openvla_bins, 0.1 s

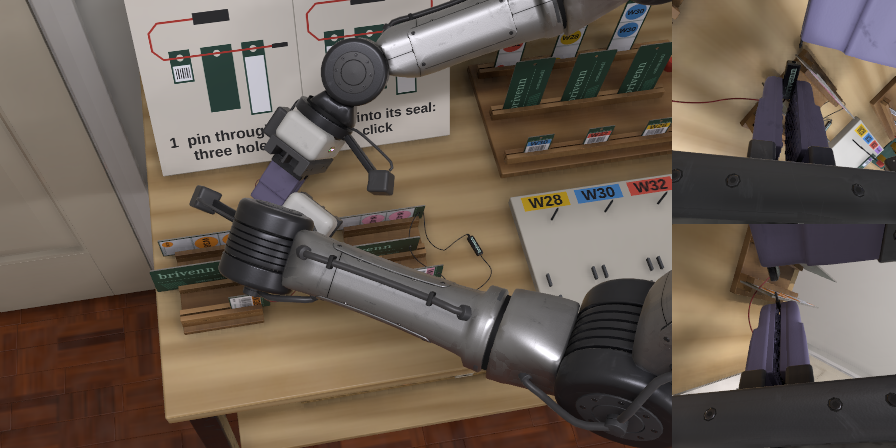R -75 -32 914, -56 79 25, -27 11 -96, 2. L -31 19 896, 19 -1 98, 60 -79 -12, 7. Base. Camera 884, 2 -46 -89

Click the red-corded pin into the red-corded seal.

128 128 128 128 128 128 0 128 128 128 128 128 128 0 128 128 128
